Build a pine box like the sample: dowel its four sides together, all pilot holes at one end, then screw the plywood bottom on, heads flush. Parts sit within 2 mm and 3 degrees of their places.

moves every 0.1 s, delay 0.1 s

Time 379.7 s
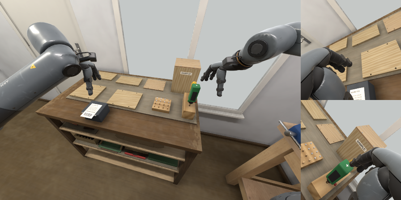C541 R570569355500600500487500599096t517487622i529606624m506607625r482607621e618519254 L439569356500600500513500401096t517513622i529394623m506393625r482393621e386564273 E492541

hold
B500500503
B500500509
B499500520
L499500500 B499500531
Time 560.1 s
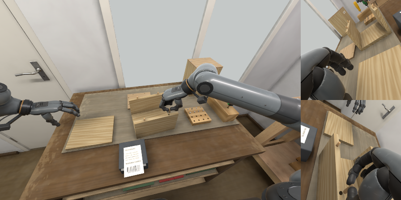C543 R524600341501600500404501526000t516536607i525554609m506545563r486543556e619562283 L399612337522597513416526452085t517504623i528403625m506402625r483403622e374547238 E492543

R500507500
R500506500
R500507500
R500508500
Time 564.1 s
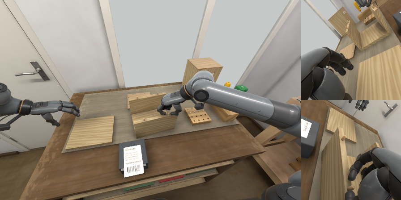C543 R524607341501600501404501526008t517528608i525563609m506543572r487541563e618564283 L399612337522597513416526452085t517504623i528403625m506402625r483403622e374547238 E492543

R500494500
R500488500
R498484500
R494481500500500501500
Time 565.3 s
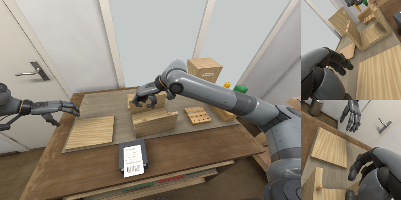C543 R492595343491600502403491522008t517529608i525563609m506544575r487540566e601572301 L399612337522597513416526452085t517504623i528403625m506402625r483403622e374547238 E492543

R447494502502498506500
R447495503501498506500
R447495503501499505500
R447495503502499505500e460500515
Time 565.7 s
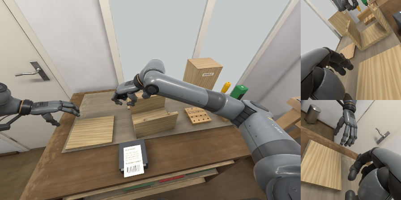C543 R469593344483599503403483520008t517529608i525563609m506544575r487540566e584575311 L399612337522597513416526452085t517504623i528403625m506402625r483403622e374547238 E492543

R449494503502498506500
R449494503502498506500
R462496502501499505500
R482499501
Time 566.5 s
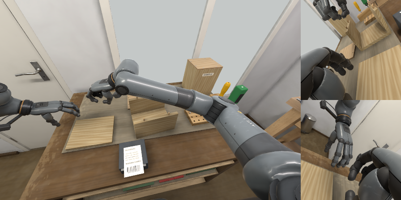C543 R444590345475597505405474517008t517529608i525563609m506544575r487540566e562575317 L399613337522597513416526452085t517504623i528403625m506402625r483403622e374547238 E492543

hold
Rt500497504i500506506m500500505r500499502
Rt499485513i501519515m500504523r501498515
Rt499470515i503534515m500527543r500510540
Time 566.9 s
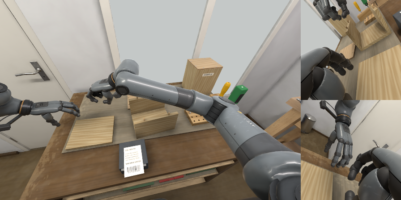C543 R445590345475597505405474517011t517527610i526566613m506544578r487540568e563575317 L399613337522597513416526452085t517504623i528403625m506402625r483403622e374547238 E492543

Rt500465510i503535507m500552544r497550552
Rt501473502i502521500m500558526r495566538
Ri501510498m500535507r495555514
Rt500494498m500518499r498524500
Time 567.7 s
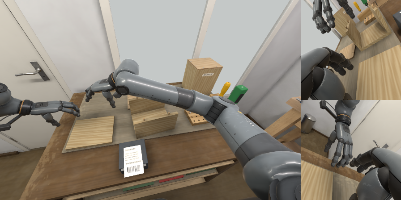C543 R445590345475597505405474517096t517487622i529606623m506607625r482606621e563575317 L399613337522597513416526452085t517504623i528403625m506402625r483403622e374547238 E492543

R496531497500494500500r501494500 L501517500
R494543495500492500500m500495500r501494500 L501523501
R494545495500491500500m500495500 L502522502
R494544495500490500500t500504501i500498501m500499500 L502520501
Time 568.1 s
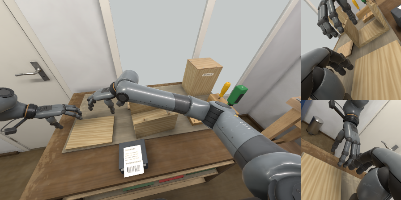C543 R443604344475597502404474508087t517496624i528597625m506601625r483599621e562580316 L399620337523597513416526452085t517504623i528403625m506402625r483403622e374550239 E492543

R494544495500490500500t500501500i500500501m500498500 L501519500
R495542495500492500500t500499500 L501516500
R496539496500494500500i500501500 L501514500
R497532498501496500500t500499500m500499500 L500512499
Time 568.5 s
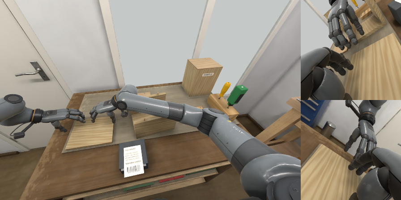C543 R440623342475597499403475495085t517497624i528597625m506598625r483598621e559586313 L400627337523597513416526452085t517504623i528403625m506402625r483403622e374554241 E492543

R498523499 L500510499
R500513499500499500500 L500507500
R501505499 Le500498503
Re501498501
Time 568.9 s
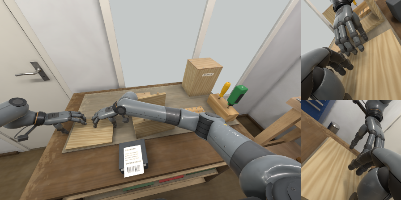C543 R440631341475597498404475492085t517496624i528597625m506598625r483598621e557590311 L400632337523597513416526452085t517504623i528403625m506402625r483403622e374557241 E492543

hold
R500500500
hold
R499504500 L501504500
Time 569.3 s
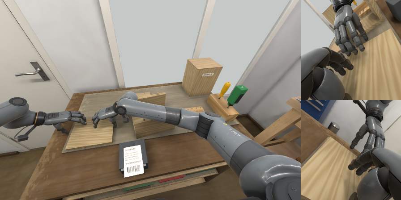C543 R440632341475597498404475492085t517496624i528597625m506598625r483598621e557589311 L400631337522597513416526452085t517504623i528403625m506402625r483403622e374556242 E492543

R499509500 L503510500
R500510500 L503511499
R499508500 L502509500
R497505499 L503505501
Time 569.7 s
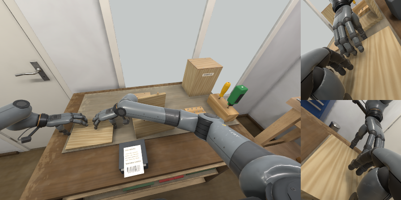C543 R440635341475597498404475492085t517496624i528597625m506598625r483598621e556591311 L401635337522597513416526452085t517504623i528403625m506402625r483403622e374557242 E492543

R495503499 L506502501
R493503499 L507501501
R493503499 L506501501
Rt501505501 L504500501
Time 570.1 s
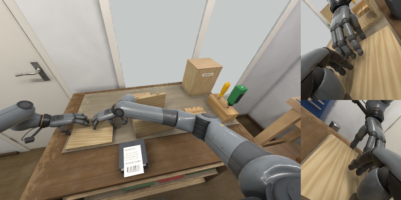C543 R437635341476597498403476492090t516491623i528597625m506598625r483598621e554591311 L403636337522597513416526452087t516507623i528403625m506402625r483403622e374558243 E492543

R498502499t501508501 Lt502496501
Rt501509502 Lt502495501
R499500499t501511502 L501499501t502494502
R499498499t501512502 L501497501t502493502
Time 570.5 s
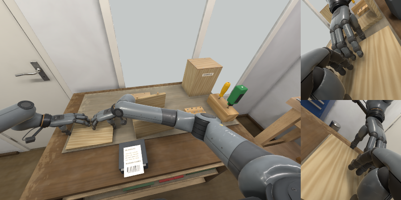C543 R437635341476597498403476492091t516490622i528597625m506598625r483598621e553590311 L403636337522597513416526452088t516508623i528403625m506402625r483403622e374558243 E492543

R498496500t502512502 L501495500t502492502
R498489499t502512502 L502488500
R498479499t501511502 L503479500t503490502
R500467499t501512502 L505468500t503489502
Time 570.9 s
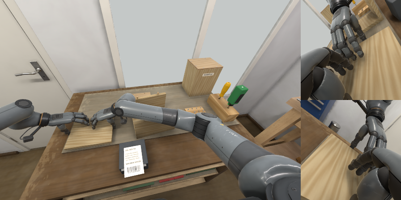C543 R437633341476597498403476492088t517493623i528597625m506598625r483598621e554590311 L403633337522597513416526452089t516508623i528403625m506402625r483403622e374557242 E492543

R502458500 L507459501t503488502
R505453500500499501500t501513502 L510453501t503488502
R508450501e509479510 L513452501500499499500t503487502
R510451502500499501500t501514502 L516452502
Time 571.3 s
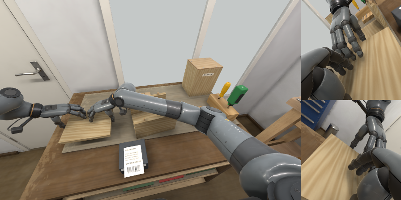C543 R439616342475597498404475491088t517494623i528597625m506598625r483598621e556585314 L405616338522597513416526452088t516508623i528403625m506402625r483403622e374549239 E492543

R511451502500498501500 L517452502500498499500t504486502
R516456503t502515502 L522457503
R522463504500498500500 L528464504500499499500t504485502
R530472506 L536474506500498499500t504485502
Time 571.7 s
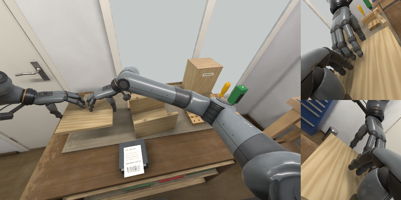C543 R446598344475597498404475490088t516494623i528597625m506598625r483598621e561577317 L412598339522597514417526450087t516507623i528403625m506402625r483403622e375542236 E492543

R537483508499498501500t502516503 L543483508t504485502e501497509
R542491509 L549491509500499499500t504485502
R544496510500498500500t502517503 L551496510500498499500t504484502
R544498509500498500500 L552499510
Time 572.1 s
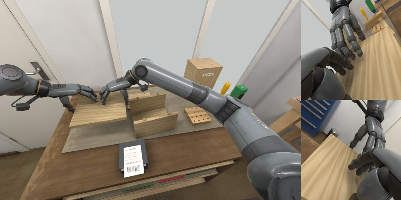C543 R463592348475597497404475488088t517494623i528597625m506598625r483598621e572575315 L428592342521597514418525448087t516506623i528403625m506402625r483403622e375541239 E492543

R544498509t502518502e530499489 L552498509
R544498509499498501500e528497489 L551498509501498499500t504483502
R545499509t502519502 L552498509
R545499509 L552499509501498499500t504482502
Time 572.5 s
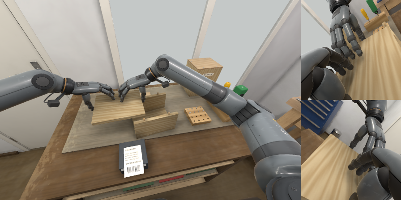C543 R483592353475597497404475486087t517494623i528597625m506598625r483598621e586575311 L448592346521597514419525446087t516506623i528403625m506402625r483403622e376545248 E492543

R544499509500498500500 L552499509
R544498509 L552498510501498499500e513509535
R544498509499498500500t502519501 L552498510t505481503e514508534
R542499509 L550498508501498498500
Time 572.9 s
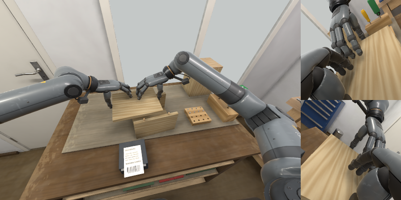C543 R503592357476597497404475484086t517495624i528597625m506598625r483598621e596574305 L469593350520597514420524445086t516506623i528403625m506402625r483403622e380550261 E492543

R538499508 L546499507
R527501505500499501500 L535501506t505480502
R515504502t502519502 L523504504501499499500
R505505500t502520502 L512503502
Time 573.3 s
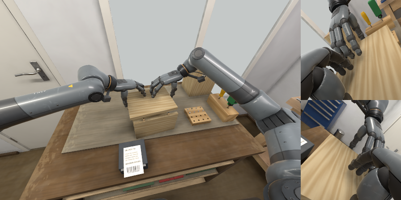C543 R518593361475597496405475483087t517495623i528597625m506598625r483598621e601573300 L484594353520597514421525444086t516505624i528403625m506402625r483403622e386554274 E492543

L507500500
Rt502521502 Lt505481502
hold
hold
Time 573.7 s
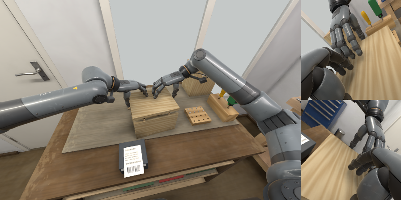C543 R520594361476597496405475483087t517494623i528597625m506598625r483598621e602574299 L486595353520597515421525444085t517505624i528403625m506402625r483403622e387556276 E492543

R496499498500499501500t502522503 L504499500t505480502
hold
R495501497 L504501500500499499500
R495502497500499501500 L504502499
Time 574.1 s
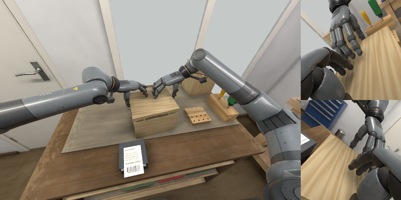C543 R520595361476597496405475482086t516495624i528597625m506598625r483598621e602574300 L486595353520597515421525444085t517505624i528403625m506402625r483403622e387556275 E492543

R495503498 L504503499
R495503498 L504502500
R495503497t503522502 L504502500
R496503497 L504502500
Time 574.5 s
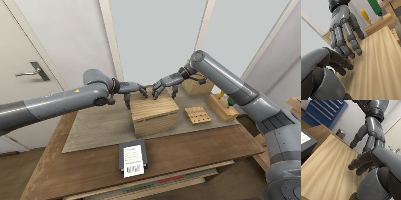C543 R520597361476597496405475482086t516495624i528597625m506598625r483598621e602575299 L485597353520597515421524443085t517505624i528403625m506402625r483403622e387557275 E492543

R496503497 L504502500
R495503498 L504503500
R494504498 L504503500
R495505498 L503503500
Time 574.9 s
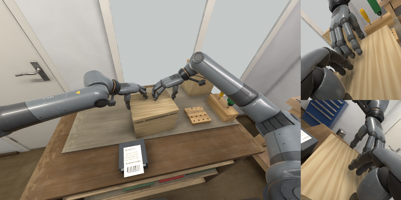C543 R520598362476597496405476481086t516495624i528597625m506598625r483598621e602575300 L485599353519597515421524443085t517504624i528403625m506402625r483403622e387557276 E492543

R497504498e501499500 L501503500
R500502499 L499502500
R502501500 L497500499t505482501
R503500501t503518501 L496499498t504484501
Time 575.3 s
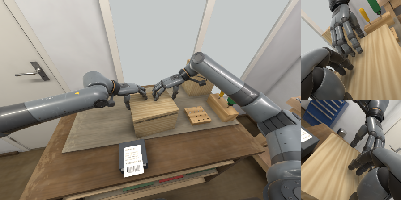C543 R521598362476597496405476481082t516499624i528597625m506598625r483598621e603574299 L484599353520597515421524443081t518500624i528403625m506402625r483403622e387558275 E492543

R503498501499500501500 L495497498t504487501
R503493500t502512501 L496492499t503491501
R502479499t501508501 L497479499t502494500
R501468499t501505500e500493502 L498468499t500498500e498482498
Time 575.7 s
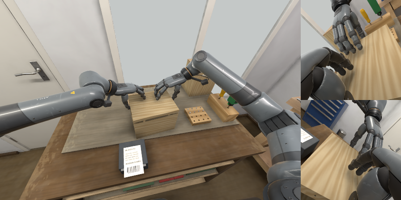C543 R523597362476597495405475482074t518507625i528597625m506598625r483598621e603574299 L482597352520597515422525443074t520493625i528403625m506402625r483403622e385556273 E492543

R500476499t500501500e500490503 L498475499t499504500
R500491500t499489499 Lt497512499
Rt498486499 Lt497512499
Rt499488498 L500501501
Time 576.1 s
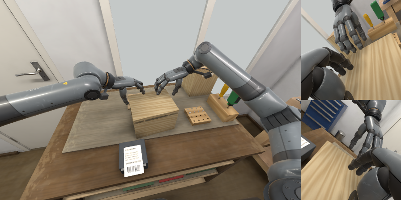C543 R523589362475597495405475482076t518506625i528597625m506598625r483598621e603571300 L482589352521597515422526443078t519498625i528403625m506402625r483403622e385552273 E492543

Lt498504499
Rt500497499
hold
R500500499
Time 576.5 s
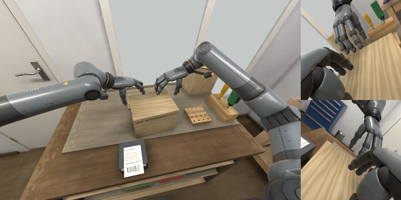C543 R523589362475597495405475482085t517497624i528597625m506598625r483598621e603571300 L482589352521597515422526443084t517503624i528403625m506402625r483403622e385552272 E492543

hold
hold
hold
R500500499499510498500t500494499i501506499m500506500r499506500 L501500499498492501500t500506499i501494500m500495500r499494500
R499501498498520496500t500491498i501509498m500509500 L503501498496484502500t500509498i501491499m500491500r499491500
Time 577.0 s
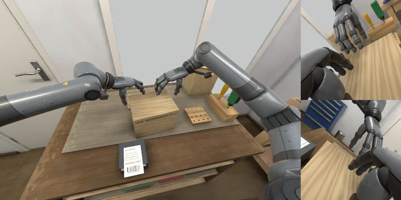C543 R523589362475597495405475482085t517496623i528597625m506598625r483598621e603571300 L482589352521597515422526443085t517504624i528403625m506402625r483403622e385552272 E492543

R500501497498524495500r499506500 L505501497496480502500r499492499
R499501497498524495500r500505500 L505501497496480502500
R498502498498524495500 L504502498495481502500
R498502499498524495500 L503502498495481502500r500499500
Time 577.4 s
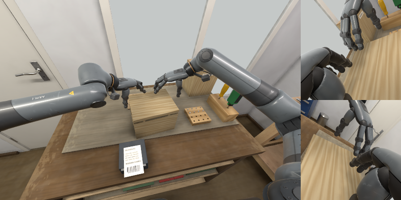C543 R523589361481598499403481514096t517488622i529606623m506606625r482605621e610568294 L483590351514598513439519423096t516512622i529395624m506394625r482394621e386553275 E492543

R499502499498524495500 L503502498495481503500
R499501498498524495500 L503502498495480503500
R499501498498524495500 L504501498495480503500
R498502499498524495500 L504502498495481502500
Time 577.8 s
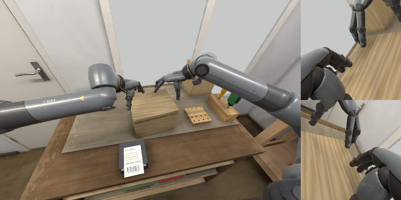C543 R523590361489599502413489548096t517487622i529606623m506607625r482607621e614563290 L484591350507599509463511408096t516513622i529395624m506393625r482393621e391554280 E492543

R498502499498524495500 L503503498496481502500
R498504499498524495500 L502506498496482503500
R498513499498522496500 L502513498496485503500
R499519499499518497500 L503517499496488502500
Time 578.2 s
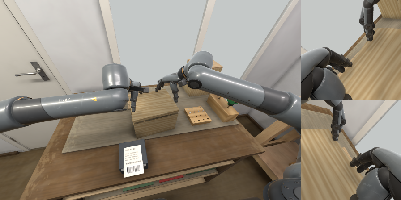C543 R523591360497600501435497576096t517487621i529606623m506607625r482607621e614561291 L485593349502600503490503401096t516513622i529395624m506393625r482393621e397555287 E492543

R499514499499510498500 L501513500498493501500e506502505
R499505500
hold
Rm500501500 L500499499500500500500
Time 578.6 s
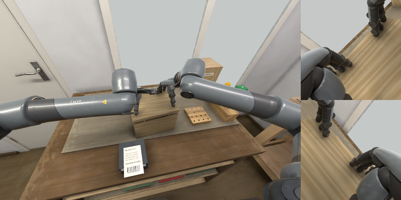C543 R522597360500600500448500586096t517487621i529606623m506606625r482607621e612564292 L486597349500600500502500400096t516513622i529395624m506393625r482393621e401556290 E492543

hold
hold
hold
R500501500 L500500500
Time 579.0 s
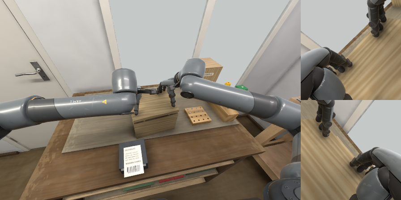C543 R522597360500600500448500585096t517487621i529606623m506607625r482607621e612564292 L486597349500600500502500400096t516513622i529395624m506393625r482393621e401556290 E492543

hold
hold
R500501501
hold
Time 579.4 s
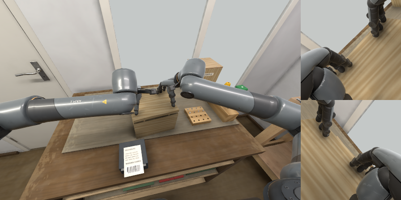C543 R522597360500600501448500585096t517487621i529606623m506607625r482607621e612564293 L486597349500600500502500400096t516513622i529395624m506393625r482393621e401556290 E492543

hold
hold
hold
hold
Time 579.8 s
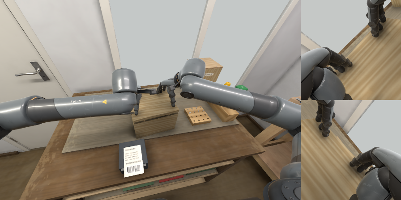C543 R522597360500600501448500585096t517487621i529606623m506607625r482607621e612564293 L486597349500600500502500400096t516513622i529395624m506393625r482393621e401556290 E492543

hold
hold
L499509500503500500500
L499517500507500500500
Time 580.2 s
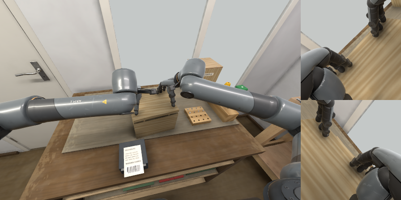C543 R522597360500600501448499585096t517487621i529606623m506607625r482607621e612564293 L486597349500600500502500400096t516513622i529395624m506393625r482393621e401556290 E492543

L499518499507500500500
R499500501 L499518498504500500500t501498501
L499518499498500501500
L498517499491500501500t502496502
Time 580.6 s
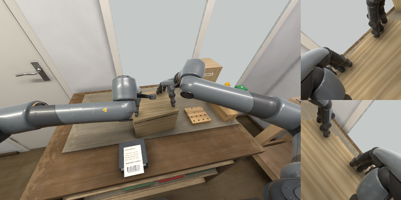C543 R522597361500600500448500585096t517487621i529606623m506608625r482607621e612564293 L486599350501600508502508400096t516516621i529395624m506393625r482393621e400558290 E492543

L498516500489500500500t502496501
L498516501487500500500t502498501
L499516502488500500500m500505503
R499504504 L498515501492500500500t500501500
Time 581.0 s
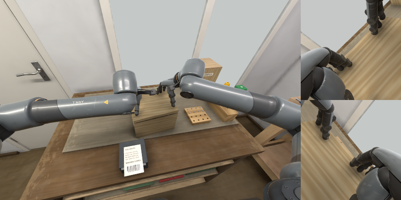C543 R522596361500600501448500585096t517487621i529606623m506608625r482607621e611564294 L486600350500600497502497400096t517512622i529394624m506389622r482393621e401557292 E492543

R499511504497500498500 L498506499499500500500i500499500m500506504
R499517504494500496500 L498496498503500500500m500507504e497494498
R499517502493500496500 L499493500502500500500
R501520500493500496500 L500495501m500502501
